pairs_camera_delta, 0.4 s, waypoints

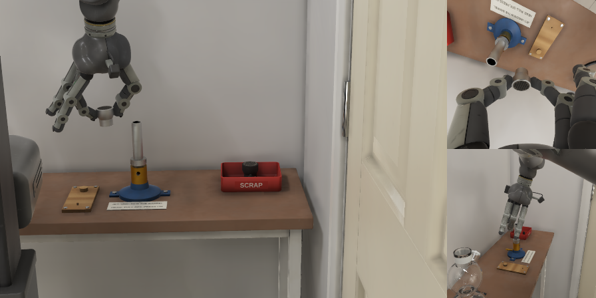R -243 -82 1514, -5 81 58, -94 16 -30, 28, tips 0 -27 175, 30 100 174, 0 24 177, -30 103 173. Camera 570, -1 -95 -31

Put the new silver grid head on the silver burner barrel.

position x=+56 y=-21 z=-12 rotation rx=+0.1 ry=+2.4 rz=+3.1 grip=-15 thumb thumb_x=+0 thumb_y=+32 thumb_z=-15 index index_x=+0 index_y=-1 index_z=+0 middle middle_x=+0 middle_y=-47 middle_z=-26 ring ring_x=+0 ring_y=+5 ring_z=-3
